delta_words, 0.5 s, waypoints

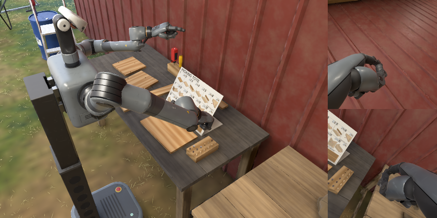R 153 852 835, 0 100 0, 86 0 51, 0, tips 35 77 95, 29 110 121, 6 40 65, -13 38 59. L 59 642 1325, 84 54 3, -54 84 12, 0, tips 35 -77 94, 30 -110 121, 6 -41 65, -13 -37 60. Base. Camera 2048, -1 66 76, 100 1 0

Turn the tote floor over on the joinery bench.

R right 0t500500500i500500500m500500501r500500500 L left 21 down 103 away 70 tipnear 64 ccw 24 tipleft 23t500500500i500500500m500500501r500500500 B500500500
